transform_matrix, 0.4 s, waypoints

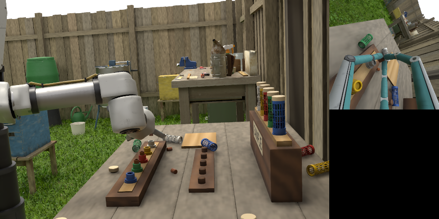R 551 0 877, -7 94 -32, 85 23 48, 7, tips 0 -11 199, 5 3 197, -11 7 199. Base. Camera 844 -1109 1119, -21 96 -16, 98 20 -7
matrix: -0.526 0.847 -0.072 0.551 0.238 0.228 0.944 0.000 0.816 0.480 -0.322 0.877; gripper: 0.007; thumb: 0.000 -0.011 0.199; index: 0.005 0.003 0.197; middle: -0.011 0.007 0.199
base: 0.000 0.000 0.000

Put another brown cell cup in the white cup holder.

matrix: -0.537 0.841 -0.068 0.550 0.237 0.228 0.944 -0.001 0.810 0.491 -0.322 0.859; gripper: 0.000; thumb: 0.000 -0.008 0.198; middle: -0.006 0.003 0.197
